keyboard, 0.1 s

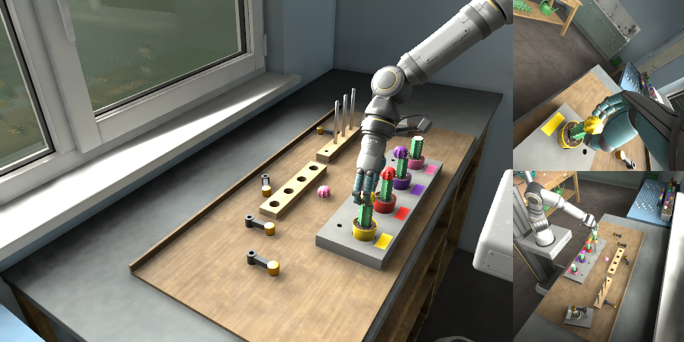R 198 478 685, 1 100 0, -58 0 -81, 31, tips 11 18 104, 20 61 105, 5 62 105. Base. Camera 615, -3 52 86, 100 5 0

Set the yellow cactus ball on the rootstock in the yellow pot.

> a1 r7 z7 thumb 0 -1 0 index 0 1 0
